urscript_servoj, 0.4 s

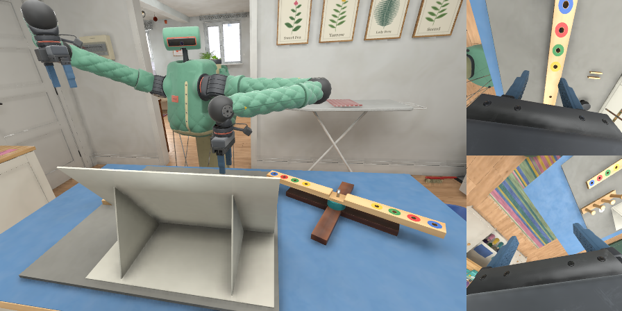R joints 117 25 -94 92 -65 97 -112, 737 3 396, 0 0 -100, 0 100 0, 110. L joints 117 90 -117 120 90 -90 -48, 555 560 95, 0 1 -100, 98 20 0, 60. Torso joints 593. Base. Camera 1134 937 449, -78 -46 -41, -49 87 -4
servoj([2.0399, 0.4346, -1.6362, 1.6117, -1.1410, 1.6880, -1.9535]) # right
rq_move(0) # right
servoj([2.0414, 1.5721, -2.0492, 2.1010, 1.5627, -1.5670, -0.8404]) # left
rq_move(117) # left
set_torso([0.593])
set_base([0.000, 0.000, 0.0000])

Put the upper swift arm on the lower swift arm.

servoj([2.0299, 1.3769, -2.1272, 2.0942, 1.5969, -1.4309, -0.5737]) # left
set_base([0.000, 0.000, -0.0001])
